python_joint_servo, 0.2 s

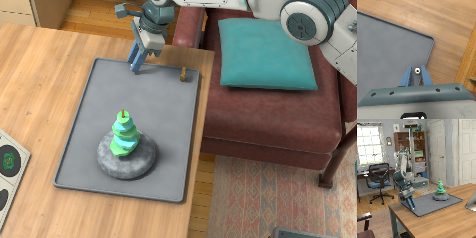R joints 25 60 -4 55 27 54 111, 746 -267 909, 35 18 -92, 47 -88 1, 23. Torso joints 520. Camera 526 542 1747, 7 -61 -79, -98 -17 4
arm.servo_j([0.435, 1.051, -0.069, 0.964, 0.476, 0.935, 1.940])
arm.gripper.move(0.023)
torso.move(0.520)

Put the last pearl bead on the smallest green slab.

arm.servo_j([0.438, 1.022, -0.041, 1.023, 0.455, 0.900, 1.946])
